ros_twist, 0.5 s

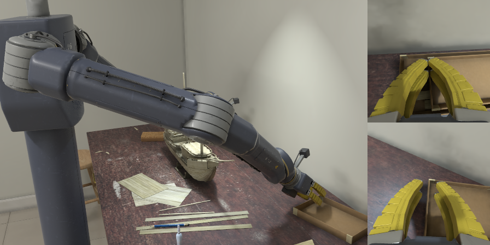R 823 -118 30, 67 34 -66, 48 -87 5, 28. L 747 515 31, 72 4 -69, 18 -98 13, 0. Camera 314 -1202 666, 8 95 -31, 99 -10 -4

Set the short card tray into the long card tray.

right_twist: {linear: {x: 0.002, y: 0.000, z: -0.004}, angular: {x: 0.00, y: 0.00, z: -0.02}}
right_gripper: {position: 0.000}
left_twist: {linear: {x: 0.001, y: -0.001, z: -0.003}, angular: {x: 0.00, y: 0.00, z: 0.00}}
left_gripper: {position: 0.021}
